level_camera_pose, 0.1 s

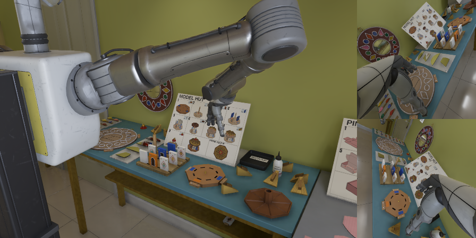R 131 378 958, 0 100 0, -17 0 98, 104, tips 9 -10 133, 25 112 135, 7 113 135, -11 113 131. L -510 428 1328, 0 100 0, -91 0 -42, 104, tips 9 10 133, 25 -112 135, 6 -113 135, -11 -113 131. Base. Camera 650, -1 33 94, 100 3 0
R533595489500600500483500598104t500500500i500500500m500500500r500500500 L373607582500600500409500458104t500500500i500500500m500500500r500500500 B500500500

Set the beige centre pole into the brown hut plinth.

R533594489
